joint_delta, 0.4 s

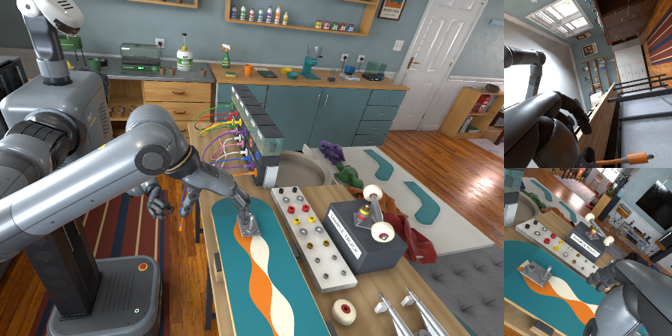R joints -22 85 49 107 -91 82 -172, 445 -420 1174, 0 0 -100, 100 0 0, 96, tips 17 -13 122, 29 106 123, 6 107 125, -18 107 121. L joints -17 35 -54 98 -20 39 -38, 320 -29 786, 78 -58 -22, 46 78 -43, 7, tips 17 -30 107, 25 -63 109, 6 -44 75, -13 -40 67. Torso joints 666. Base. Camera 394 -825 1570, 24 79 -56, 97 -21 12

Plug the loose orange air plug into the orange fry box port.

R500501498498500499500500t500500500 L524477497461507511498505t500504500i500497500m500500500r500500500 B500500500
